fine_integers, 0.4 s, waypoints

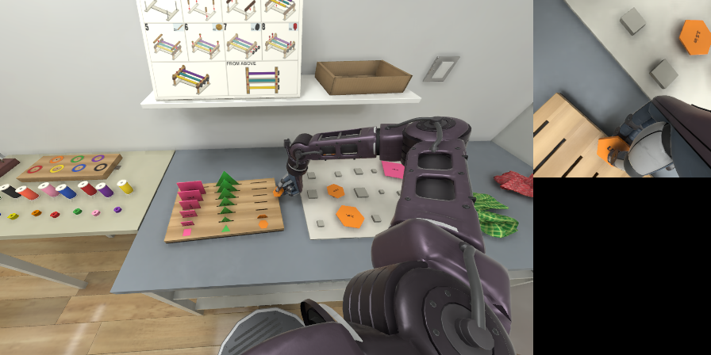R 454 -268 59, 23 65 -72, -25 -68 -69, 0, tips 12 31 104, 19 44 105, 6 44 105, -9 35 49, -18 34 45. Base. Head -28 47. Camera 124 -35 557, 60 -32 -73, -47 -88 0
45437,-26764,5870,-23490,4187,-1602,24,1212,3131,10383,1926,4445,10512,552,4385,10475,-870,3502,4917,-1837,3412,4454,0,0,0,-4890,8188

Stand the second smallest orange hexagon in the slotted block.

45289,-27165,5820,-23449,4187,-1616,0,1220,3479,10269,1939,4291,10471,535,4230,10397,-879,3486,4957,-1829,3392,4496,-3203,-7082,1,-4909,8191
